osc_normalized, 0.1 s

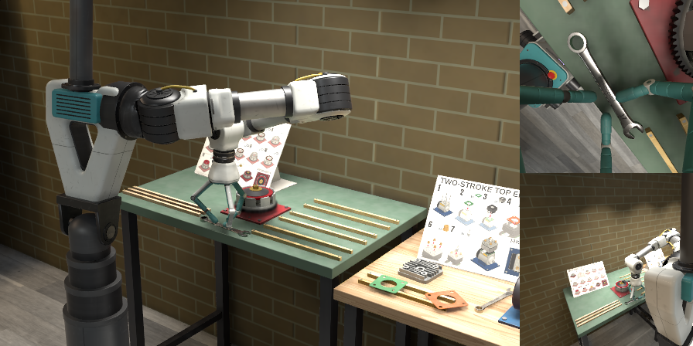R 338 -184 -5, -4 1 -100, 30 -95 -2, 29, tips 0 -21 168, 18 10 167, -18 10 168. Camera -1306 -1213 827, 83 46 -32, 48 -88 -1

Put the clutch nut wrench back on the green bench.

[0.005, 0.000, 0.101, 0.001, -0.019, 0.000, 0.67, 0.000, 0.000, 0.000, 0.000, 0.000, 0.000, 0.000, 0.000, 0.000]
